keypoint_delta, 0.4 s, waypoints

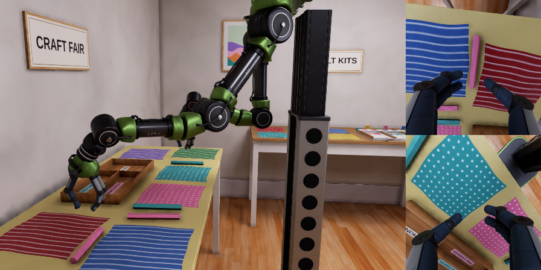R -93 355 1643, 0 100 1, 72 0 -69, 39, tips 0 -29 145, 12 28 146, -12 28 146. L -345 384 939, 0 100 0, -99 0 11, 37, tips 0 28 146, 12 -27 146, -12 -27 146. Base. Camera 1326, 0 18 98, 100 -1 0

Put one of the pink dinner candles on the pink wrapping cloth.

R500548500497500503504500497t500499500i500501501m500501501 L500557502496499501505499500t500500500i500500500m500500500
